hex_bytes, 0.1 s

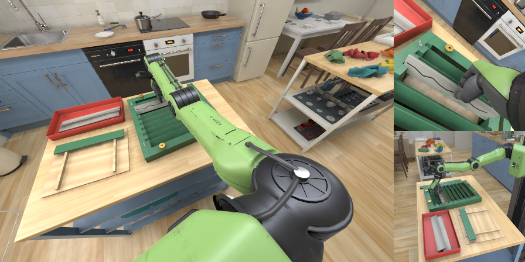R -206 479 597, 17 94 -29, -43 34 84, 0, tips 16 37 124, 16 56 125, 7 45 63, -10 43 56. Base. Head -35 52. Camera 535, 0 79 62, 100 0 0

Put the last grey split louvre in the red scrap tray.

8058137D97C5802801FEE800800800800800800800800800800800800800800800800800
